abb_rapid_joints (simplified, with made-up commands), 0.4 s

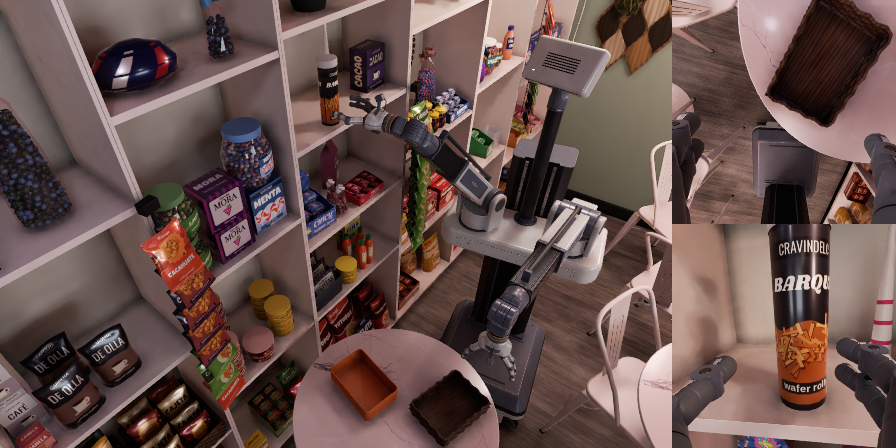R joints 25 137 147 -79 -71 132, 389 -577 1618, -7 -99 10, -100 7 1, 80, tips 0 -47 145, 12 50 147, -12 50 147. L joints -11 97 212 0 -97 101, 667 49 1012, 0 0 -100, 0 -100 0, 126, tips 0 75 145, 12 -74 147, -12 -74 147. Torso joints 672. Camera 1549 85 2254, -65 -41 -64, -49 87 -5
T_ROB_R: MoveAbsJ [24.8,136.6,147.4,-78.5,-71.3,132.4], v10, fine, tool0;
T_ROB_R: g_MoveTo 80.0;
T_ROB_R: Set_thumb [0.0,-47.2,145.4];
T_ROB_R: Set_index [11.5,49.8,146.9];
T_ROB_R: Set_middle [-11.5,49.8,146.9];
T_ROB_L: MoveAbsJ [-11.1,96.8,212.3,0.0,-96.9,101.1], v10, fine, tool0;
T_ROB_L: g_MoveTo 126.1;
T_ROB_L: Set_thumb [0.0,75.2,145.4];
T_ROB_L: Set_index [11.5,-74.1,146.5];
T_ROB_L: Set_middle [-11.5,-74.1,146.5];
Set_torso [672.3];

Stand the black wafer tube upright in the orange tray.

T_ROB_R: MoveAbsJ [28.9,136.4,215.7,-80.4,-79.6,132.9], v800, fine, tool0;
T_ROB_R: g_MoveTo 82.0;
T_ROB_R: Set_thumb [0.0,-50.5,145.5];
T_ROB_R: Set_index [11.5,49.9,146.8];
T_ROB_R: Set_middle [-11.5,49.9,146.8];
